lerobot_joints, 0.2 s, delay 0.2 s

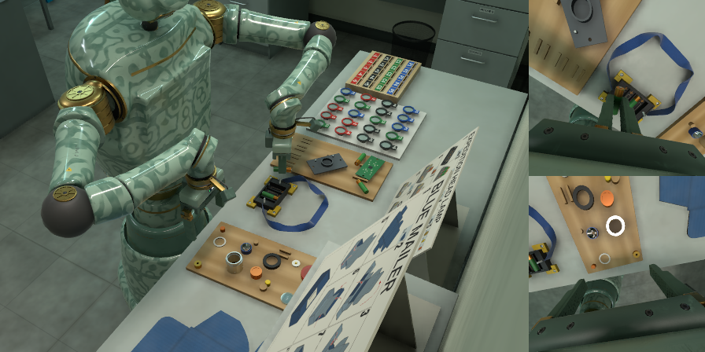R joints 103 57 -99 136 120 -102 110, 349 -214 130, -1 0 -100, 1 -100 0, 110. L joints 92 28 -96 116 113 -102 -35, 397 80 81, 0 0 -100, 42 -91 -1, 13. Torso joints 299. Base. Camera 898 -881 1049, -37 63 -68, 87 49 -2
{"right_j1.pos": 102.6, "right_j2.pos": 57.5, "right_j3.pos": -98.9, "right_j4.pos": 136.5, "right_j5.pos": 119.6, "right_j6.pos": -102.3, "right_j7.pos": 110.4, "right_grip.pos": 100, "left_j1.pos": 92.0, "left_j2.pos": 28.4, "left_j3.pos": -95.9, "left_j4.pos": 116.2, "left_j5.pos": 112.6, "left_j6.pos": -102.3, "left_j7.pos": -34.9, "left_grip.pos": 12, "t1.pos": 299.1, "forward.pos": 0.0, "left.pos": 0.0, "turn_left.pos": 0.0}

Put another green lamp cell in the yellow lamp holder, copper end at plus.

{"right_j1.pos": 102.6, "right_j2.pos": 57.5, "right_j3.pos": -98.8, "right_j4.pos": 136.5, "right_j5.pos": 119.5, "right_j6.pos": -102.3, "right_j7.pos": 110.4, "right_grip.pos": 100, "left_j1.pos": 86.4, "left_j2.pos": 21.7, "left_j3.pos": -94.9, "left_j4.pos": 112.1, "left_j5.pos": 108.4, "left_j6.pos": -103.9, "left_j7.pos": -56.4, "left_grip.pos": 5, "t1.pos": 299.1, "forward.pos": 0.1, "left.pos": 0.2, "turn_left.pos": 0.0}
